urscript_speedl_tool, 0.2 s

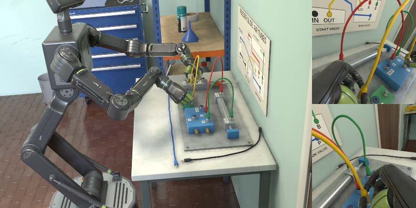R 112 865 1705, 71 67 21, 30 -2 -95, 1, tips 18 35 106, 19 57 108, 6 45 63, -10 43 56, -22 42 51. L 113 872 1911, -34 65 -68, -90 -1 44, 1, tips 18 -35 106, 19 -57 108, 7 -45 63, -10 -43 56, -21 -42 51. Base. Camera 1802, -4 46 89, 100 8 0

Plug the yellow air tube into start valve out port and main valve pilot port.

speedl(in_tool([0.056, -0.031, 0.090, -0.09, 0.28, -0.16]), a=5) # right
rq_move(255) # right
set_thumb([-0.002, 0.000, 0.005]) # right
set_index([0.002, -0.005, -0.005]) # right
set_middle([0.000, 0.000, 0.000]) # right
set_ring([0.000, 0.000, 0.000]) # right
set_little([0.000, 0.000, 0.000]) # right
speedl(in_tool([0.065, -0.001, 0.075, 0.10, 0.34, 0.12]), a=5) # left
rq_move(255) # left
set_thumb([0.000, 0.000, 0.000]) # left
set_index([0.000, 0.000, 0.000]) # left
set_middle([0.000, 0.000, 0.000]) # left
set_ring([0.000, 0.000, 0.000]) # left
set_little([0.000, 0.000, 0.000]) # left
set_base([0.000, 0.000, 0.00])
